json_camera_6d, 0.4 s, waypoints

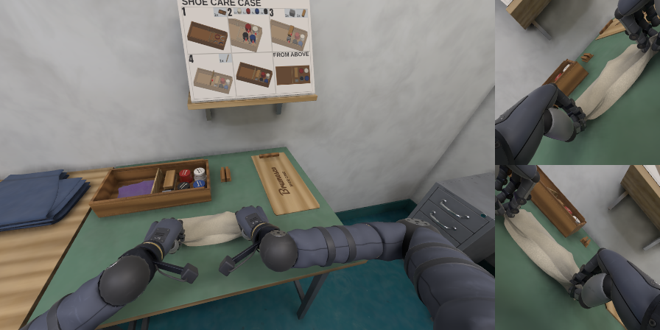R -9 196 572, -6 55 84, -42 -77 48, 0, tips 15 33 124, 20 47 125, 4 47 125, -13 47 122, -27 48 109. L -197 218 543, -6 55 83, -9 83 -55, 0, tips 16 -36 124, 21 -51 126, 5 -51 126, -12 -47 122, -28 -49 110. Base. Head -11 37. Camera 1324, 0 -80 -60
{"right": {"position": [-0.009, 0.196, 0.572], "rotation": [-0.906, 0.322, -0.276, -0.420, -0.773, 0.476], "gripper": 0.000, "thumb": [0.015, 0.033, 0.124], "index": [0.020, 0.047, 0.125], "middle": [0.004, 0.047, 0.125], "ring": [-0.013, 0.047, 0.122], "little": [-0.027, 0.048, 0.109]}, "left": {"position": [-0.197, 0.218, 0.543], "rotation": [0.994, 0.105, 0.003, -0.086, 0.831, -0.550], "gripper": 0.000, "thumb": [0.016, -0.036, 0.124], "index": [0.021, -0.051, 0.126], "middle": [0.005, -0.051, 0.126], "ring": [-0.012, -0.047, 0.122], "little": [-0.028, -0.049, 0.110]}, "base": [0.000, 0.000, 0.000], "head": [-0.201, 0.642]}

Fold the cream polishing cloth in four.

{"right": {"position": [-0.009, 0.197, 0.573], "rotation": [-0.906, 0.322, -0.276, -0.420, -0.771, 0.479], "gripper": 0.000, "thumb": [0.016, 0.051, 0.118], "index": [0.020, 0.037, 0.121], "middle": [0.004, 0.043, 0.123], "ring": [-0.013, 0.047, 0.122], "little": [-0.027, 0.048, 0.109]}, "left": {"position": [-0.197, 0.218, 0.544], "rotation": [0.994, 0.105, 0.003, -0.086, 0.829, -0.552], "gripper": 0.000, "thumb": [0.017, -0.053, 0.118], "index": [0.020, -0.040, 0.121], "middle": [0.005, -0.045, 0.122], "ring": [-0.012, -0.047, 0.122], "little": [-0.028, -0.049, 0.109]}, "base": [0.000, 0.000, 0.000], "head": [-0.200, 0.642]}
